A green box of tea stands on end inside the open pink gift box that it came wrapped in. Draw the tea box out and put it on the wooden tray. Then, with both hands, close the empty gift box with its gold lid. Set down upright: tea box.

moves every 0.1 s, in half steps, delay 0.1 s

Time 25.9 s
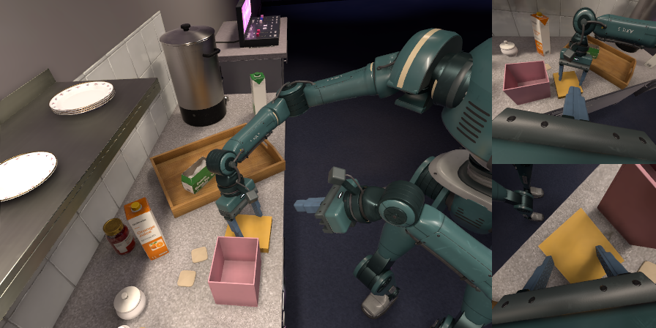C541 R485667378523596484440501420080e523605442 L513626359429551548556502583000e611626294

R471482522501500501496 L464580521493502490500
R462492530501500501497 L464580521494502489500
R456498533 L465576520495502490500
R453498533500500503497 L468570517495502493500
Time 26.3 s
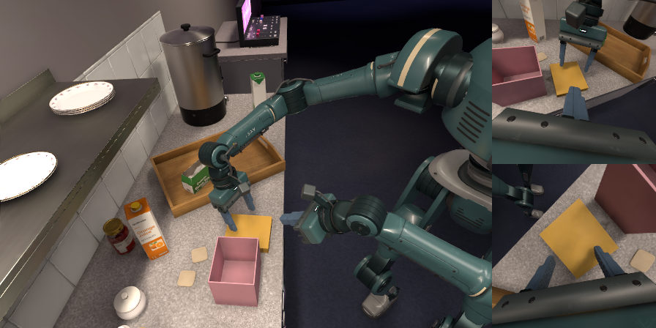C541 R479663382523596485441502420074e522603442 L505643364434558547558501581000e606626302

R456498533502500504500 L475558515495502493500
R460500531 L481546512
R470500521 L486528509497500497500
R482500511 L490516505
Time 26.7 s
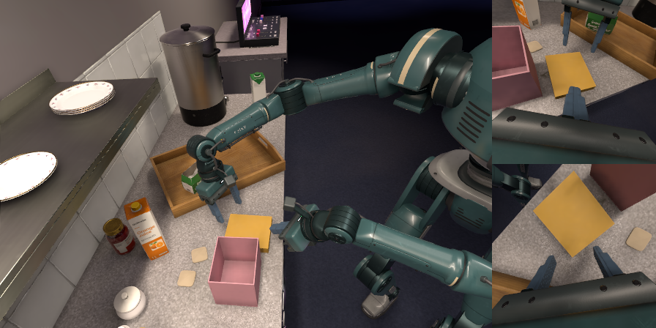C541 R470663390521597486441501419071e520601439 L499656367437563546560501580000e602624310

R492500506501500501500 L496506502
L499504501
R499500501
hold
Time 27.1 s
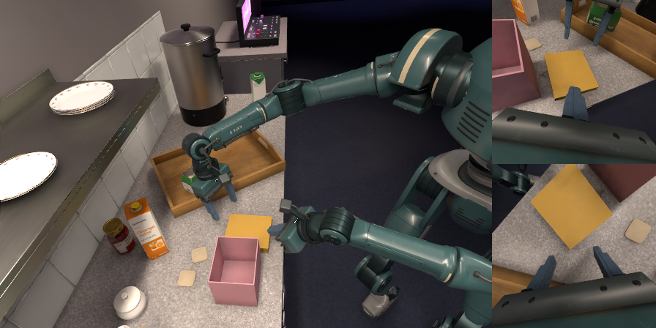C541 R467663391521597487441502419071e520601438 L498659368438564545559501580000e601624312

hold
R506500505500498500500 L498500496
R513500512500496500500 L497502492500496500500
R524500525500494500500 L495504485500488500500
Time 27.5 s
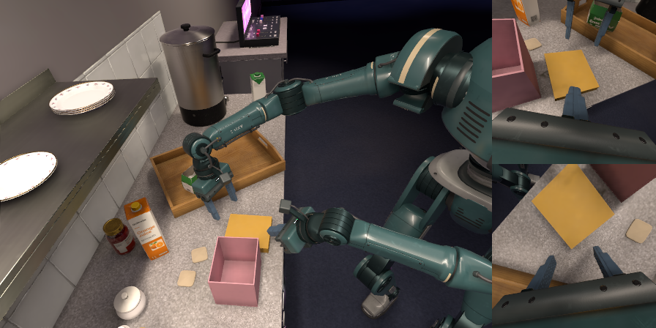C541 R468663392521597487441502419071e520601439 L498659368438564545559501581000e601624312

R537498534500492500500 L493506478500482500500
R545500539500492500500 L492510468500478500500
R550506538500494500500 L491512462500474500500
R545516531 L490518464500474500500e505504491
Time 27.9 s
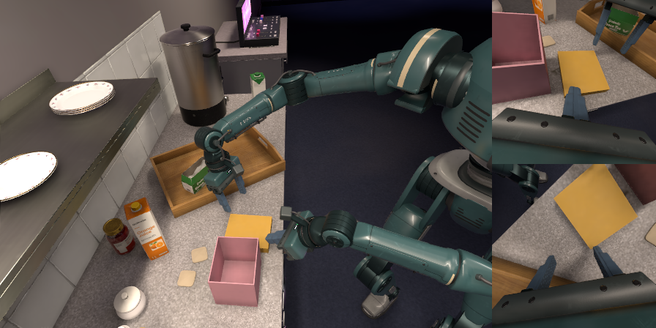C541 R476663399521597488446501416071e524599449 L496661362432564536547501588000e602625311

R536524523 L492522468500476500500e500496489
R520530511 L493528478500484500500e498494493
R507532498 L498530490500492500500e500500503
R498522490 L500526500e502504507
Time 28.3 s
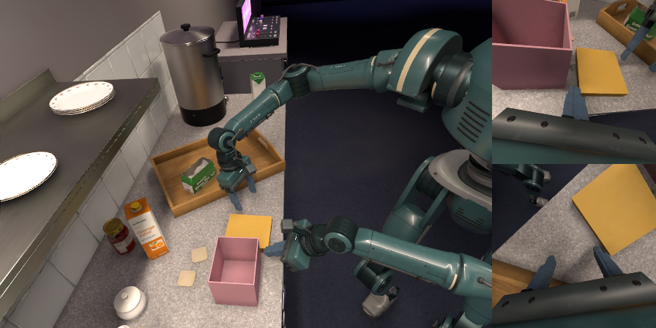C541 R483668403521597488446501416071e528598457 L495666356427564526534501594000e603625309

R495510490 L502518507
R493502499500498500500 L505508518500502500500
R489500512 L508502529500504500500
R485500516 L510500536500506500500
